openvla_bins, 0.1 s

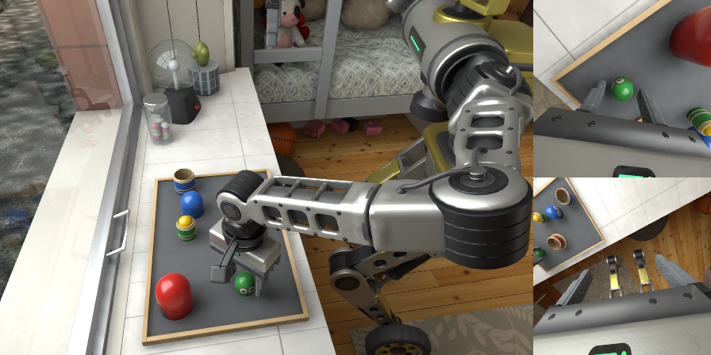R 16 -315 779, -3 75 66, 8 -66 75, 110. L -38 183 660, -3 75 66, -83 -39 41, 56. Base. Camera 612, 3 -75 -66

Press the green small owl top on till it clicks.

128 128 128 128 128 128 255 128 128 128 128 128 128 54 128 128 128
